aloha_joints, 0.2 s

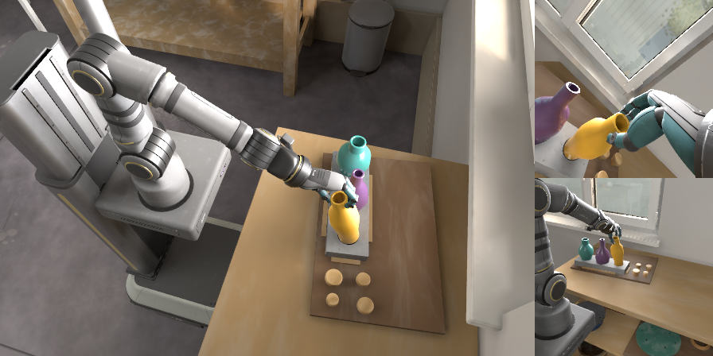R joints -1 -8 -4 128 38 3 -40, 511 -7 208, 36 -1 -93, 93 -1 36, 28, tips 14 17 104, 18 58 105, 3 57 105. Torso joints 466. Base. Camera 498 -413 925, -18 50 -85, 96 28 -4
[-0.019, -0.134, -0.076, 2.228, 0.669, 0.044, -0.703, 0.35, 0.014, 0.017, 0.104, 0.018, 0.058, 0.105, 0.003, 0.057, 0.105, 0.466, 0.000, 0.000, 0.000]

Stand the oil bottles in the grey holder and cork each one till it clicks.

[0.109, -0.108, 0.046, 2.201, 0.569, 0.078, -0.590, 0.17, 0.015, 0.044, 0.095, 0.017, 0.041, 0.099, 0.004, 0.049, 0.102, 0.466, 0.000, 0.000, 0.000]
